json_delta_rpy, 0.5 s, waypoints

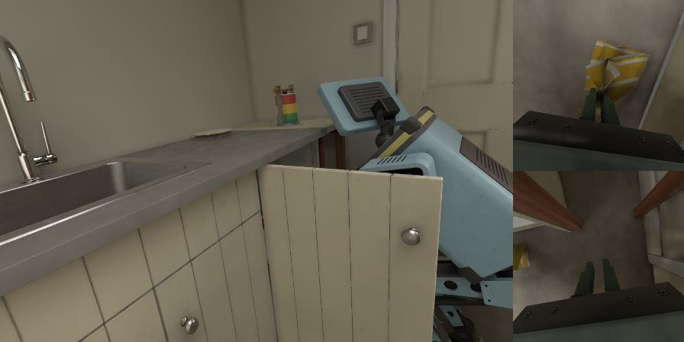R 395 -170 321, 26 3 -97, 9 -100 -1, 17. L 393 302 108, 0 0 -100, 100 -8 0, 10. Base. Camera 7 1023 1064, 62 -74 -26, -78 -61 -12

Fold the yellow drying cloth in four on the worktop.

{"right": {"position": {"x": 0.0, "y": 0.0, "z": 5.0}}, "left": {"position": {"x": -0.1, "y": 0.1, "z": 5.5}, "grip": 0.05}, "base": {"forward": -0.5, "left": 0.1, "turn_left": 0.0}}
